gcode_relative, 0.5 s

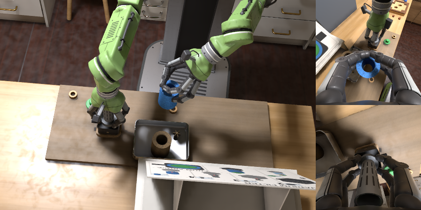R 647 -236 877, 0 0 -100, -15 -99 0, 31, tips 19 -23 147, 18 24 146, -18 24 147, -18 -23 146. L 588 -76 999, 40 -63 -67, -84 -54 0, 0, tips 19 7 141, 18 -3 139, -18 -33 146, -18 33 146. Camera 1272 -72 2021, -52 -2 -85, -16 99 7

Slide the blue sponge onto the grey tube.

T1 G91 G1 X-0.6 Y0.2 Z27.9 A0.0 B0.0 C-0.5 S45.7
T1 M100 (thumb) -0.1 -11.9 1.0
T1 M100 (index) 0.0 12.4 1.2
T1 M100 (middle) 0.0 12.6 0.9
T1 M100 (ring) 0.0 -12.9 1.1
T2 G91 G1 X0.0 Y0.1 Z0.0
